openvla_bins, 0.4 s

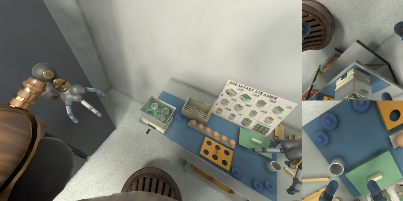R 670 316 620, -1 61 79, 28 -76 59, 180, tips 0 -141 158, 140 0 160, 1 58 179, -57 0 179. L -379 39 718, 27 57 78, -76 -37 54, 195, tips 0 110 179, 110 0 179, 0 -110 179, -110 0 179. Base. Camera 1688, 0 -61 -79

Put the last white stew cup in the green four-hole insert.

172 172 156 128 142 147 234 128 128 128 128 128 128 128 128 128 128 128 128 128 128 128 128 128 128 255 128 128 128 128 128 128 128 128 128 128 128 128 128 128 128
